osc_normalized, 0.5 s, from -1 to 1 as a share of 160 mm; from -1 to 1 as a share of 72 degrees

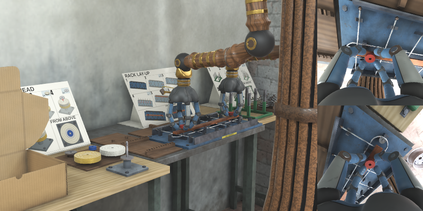R 523 -71 869, 0 0 -100, -100 -7 0, 40, tips 0 -30 179, 30 0 179, 0 30 178, -30 -1 179. L 403 291 869, 0 0 -100, 96 -27 0, 40, tips 0 30 179, 30 0 179, 0 -30 178, -30 0 178. Base. Camera -1326 1398 1353, 85 -48 -19, -49 -87 0

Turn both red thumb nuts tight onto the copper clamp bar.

[0.003, -0.002, 0.002, 0.006, -0.003, -0.020, 0.68, 0.000, 0.032, 0.003, -0.029, -0.002, 0.004, 0.000, -0.027, -0.001, 0.022, 0.006, 0.004, 0.001, 0.003, 0.005, 0.005, -0.002, -0.015, 0.71, 0.000, -0.028, 0.003, -0.028, 0.000, 0.002, 0.000, 0.056, 0.003, 0.023, 0.000, 0.001, 0.000, 0.000, 0.000]
